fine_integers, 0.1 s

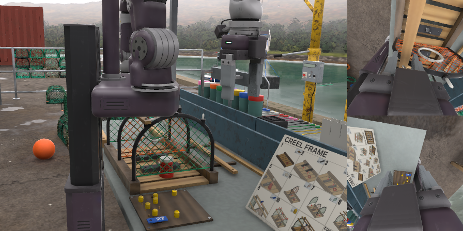R 231 -407 481, 0 1 -100, -87 -50 0, 74. L -1 431 293, 0 -2 -100, 97 22 0, 40. Base. Camera -29 -1145 591, 15 97 -21, 99 -14 2
23070,-40727,48060,-27134,15718,16,7439,-112,43082,29257,19520,24494,-192,4009,0,0,0

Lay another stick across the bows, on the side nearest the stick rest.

23070,-40708,48067,-27141,15721,32,7439,-64,43095,30692,19535,24482,-194,4009,-8,13,0
